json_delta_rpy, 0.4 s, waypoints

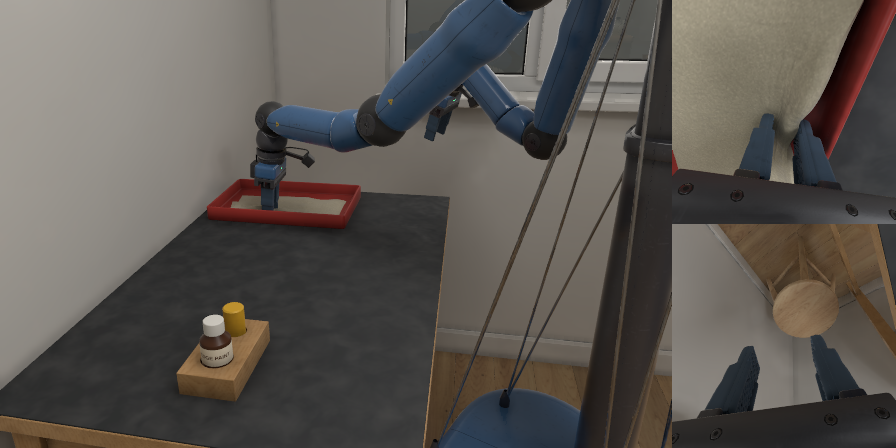R 477 -336 137, 29 -8 -95, 1 100 -8, 54. L 675 141 24, 10 1 -99, -39 92 -3, 23. Base. Camera -223 1117 531, 54 -75 -39, -82 -58 -2

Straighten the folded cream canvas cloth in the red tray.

{"right": {"position": {"x": -0.3, "y": -0.1, "z": 0.0}}, "left": {"position": {"x": -7.4, "y": -5.3, "z": 64.8}, "rotation": {"roll": 3.6, "pitch": -4.6, "yaw": -0.2}}, "base": {"forward": 0.0, "left": -0.1, "turn_left": 0.0}}
